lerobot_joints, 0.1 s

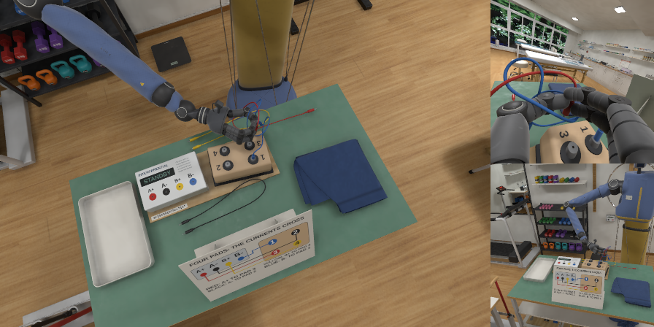R joints 49 63 -96 110 13 24 129, 640 -117 202, 32 94 -10, 93 -29 23, 0, tips 0 -15 159, 15 -4 156, -15 8 162. Torso joints 928. Base. Camera 1032 -166 1047, -30 0 -95, 9 100 -3
{"j1.pos": 49.4, "j2.pos": 62.7, "j3.pos": -96.2, "j4.pos": 110.3, "j5.pos": 13.2, "j6.pos": 24.3, "j7.pos": 129.2, "grip.pos": 0, "thumb_x.pos": 0.0, "thumb_y.pos": -15.4, "thumb_z.pos": 159.2, "index_x.pos": 15.2, "index_y.pos": -4.0, "index_z.pos": 156.4, "middle_x.pos": -15.2, "middle_y.pos": 7.7, "middle_z.pos": 161.7, "t1.pos": 927.9, "forward.pos": 0.0, "left.pos": 0.0, "turn_left.pos": 0.0}

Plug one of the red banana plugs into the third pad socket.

{"j1.pos": 46.5, "j2.pos": 61.6, "j3.pos": -94.0, "j4.pos": 105.1, "j5.pos": 17.0, "j6.pos": 30.7, "j7.pos": 140.6, "grip.pos": 0, "thumb_x.pos": 0.0, "thumb_y.pos": 1.6, "thumb_z.pos": 147.4, "index_x.pos": 15.2, "index_y.pos": -10.2, "index_z.pos": 151.6, "middle_x.pos": -15.2, "middle_y.pos": -10.4, "middle_z.pos": 150.6, "t1.pos": 927.9, "forward.pos": 0.0, "left.pos": -0.1, "turn_left.pos": 0.0}
